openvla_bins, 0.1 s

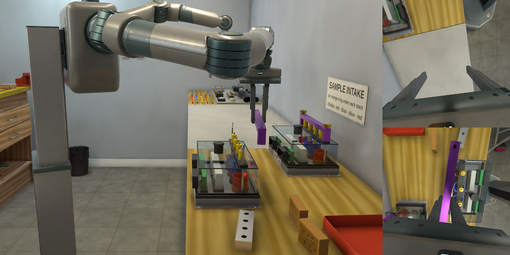R 221 -28 1210, 1 97 22, -99 -2 11, 24. L 168 -266 1877, 0 97 22, -100 -2 6, 128. Base. Camera 483, 0 -98 -22

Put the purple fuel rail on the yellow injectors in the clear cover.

117 129 131 128 123 127 2 128 128 128 128 128 128 255 128 128 128
